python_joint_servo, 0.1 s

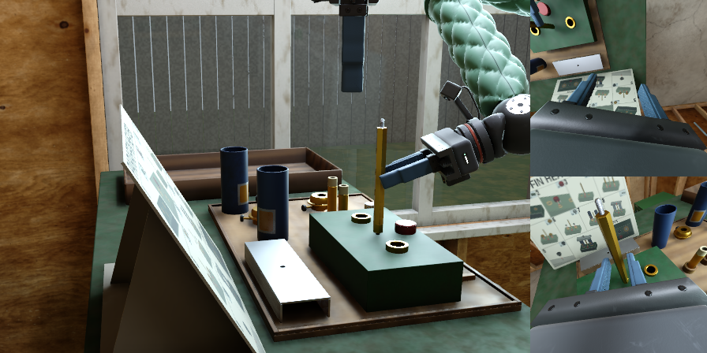R joints 109 -6 -116 109 -147 84 122, 689 302 161, 91 16 -38, 18 -98 0, 29. L joints 128 69 -116 97 104 -98 29, 729 554 331, 0 0 -100, -4 100 0, 74. Torso joints 614. Camera 690 1215 388, 19 -95 -24, -98 -20 -1
right.servo_j([1.906, -0.097, -2.031, 1.907, -2.569, 1.470, 2.137])
right.gripper.move(0.029)
left.servo_j([2.228, 1.199, -2.019, 1.697, 1.812, -1.708, 0.504])
left.gripper.move(0.074)
torso.move(0.614)

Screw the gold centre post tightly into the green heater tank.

right.servo_j([1.927, -0.088, -2.016, 1.953, -2.541, 1.492, 2.145])
left.servo_j([2.232, 1.187, -2.026, 1.746, 1.823, -1.687, 0.739])
left.gripper.move(0.043)
